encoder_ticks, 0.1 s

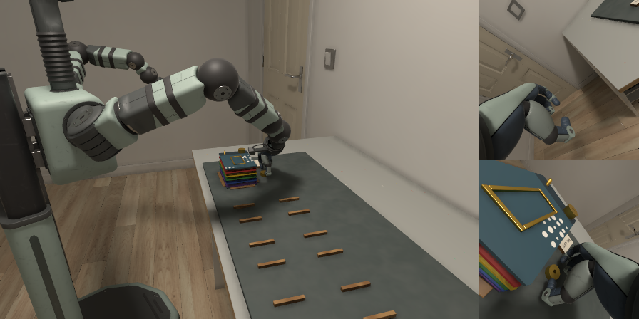R joints 123 33 17 84 -6 -35 -83, 563 -230 22, 0 0 -100, 41 91 0, 22, tips 14 15 91, 14 63 91, 6 37 62, -9 34 55. L joints 149 56 37 117 49 0 -44, 501 278 136, 0 0 -100, -99 17 0, 15, tips 14 -20 91, 14 -59 92, 5 -36 62, -8 -34 55. Torso joints 629. Base. Camera -69 -931 469, 55 74 -39, 79 -61 -2
3444,2425,2246,2999,1983,1648,1108,22,14,15,91,14,63,91,6,37,62,-9,34,55,3738,2685,2473,3376,2606,2052,1546,15,14,-20,91,14,-59,92,5,-36,62,-8,-34,55,629,0,0,2048

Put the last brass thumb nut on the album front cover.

3426,2428,2248,2995,1974,1655,1104,16,14,20,91,14,58,91,6,37,62,-9,34,54,3738,2686,2473,3376,2606,2052,1546,15,14,-20,91,14,-59,92,5,-36,62,-8,-34,55,629,0,0,2048
